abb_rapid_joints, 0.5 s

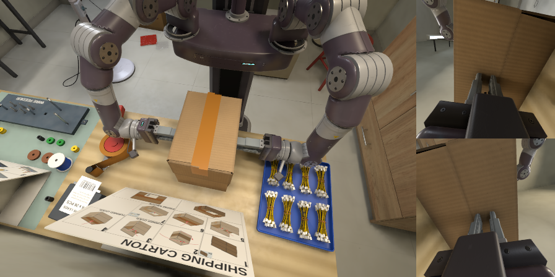R joints 24 72 20 76 -115 -95 -78, 419 -127 121, -3 100 0, 3 0 100, 20. L joints 19 68 24 82 -108 -91 -85, 411 84 123, 2 -100 0, 0 0 -100, 19. Torso joints 730. Base. Camera 710 46 680, -47 -11 -88, -20 98 -1
T_ROB_R: MoveAbsJ [23.8,72.4,19.9,75.9,-115.1,-95.2,-78.0], vmax, fine, tool0;
T_ROB_R: g_MoveTo 20.4;
T_ROB_L: MoveAbsJ [19.0,68.0,24.5,82.2,-107.8,-91.4,-85.1], vmax, fine, tool0;
T_ROB_L: g_MoveTo 19.2;
Set_torso [730.0];
Set_base [0.0,0.0,0.0];

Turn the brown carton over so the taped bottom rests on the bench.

T_ROB_R: MoveAbsJ [23.6,67.1,20.2,80.7,-114.9,-95.5,-71.8], vmax, fine, tool0;
T_ROB_R: g_MoveTo 20.2;
T_ROB_L: MoveAbsJ [18.6,62.3,24.6,87.4,-107.3,-91.2,-78.8], vmax, fine, tool0;
Set_base [0.1,-0.1,0.0];
